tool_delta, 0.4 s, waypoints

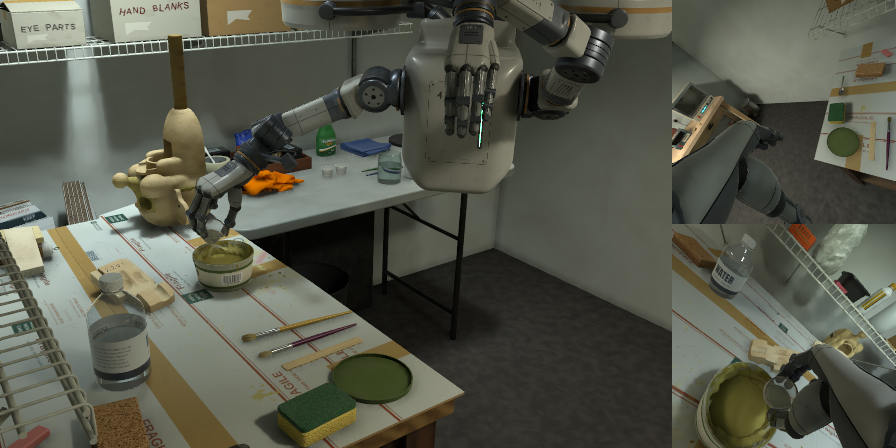R -237 513 1219, -21 98 -6, -80 -21 -57, 32, tips 15 22 125, 24 69 125, 6 69 125, -10 41 59, -21 41 54. L 181 239 1004, 0 100 0, 20 0 98, 96, tips 15 12 123, 21 -106 124, 4 -106 125, -13 -107 122, -28 -104 102. Camera 615, 0 38 93, 100 0 0

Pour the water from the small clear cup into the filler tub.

R504501501494477482485t500507499i500497499m500498499r500500500l501500500 L500500500
